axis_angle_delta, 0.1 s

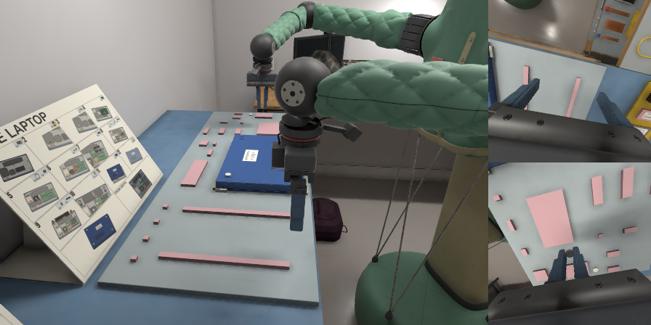R 638 -321 95, 0 0 -100, 96 -29 0, 14. L 743 419 133, 0 0 -100, 30 95 0, 110. Base. Camera 920 911 467, -15 -89 -44, -98 17 -1

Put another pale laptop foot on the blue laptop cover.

right position: 2.8 4.5 0.1; rotation: 0.70 -0.69 0.18 0.3; gripper: 0.0
left position: 0.0 0.0 0.0; rotation: -0.78 -0.63 -0.02 0.1
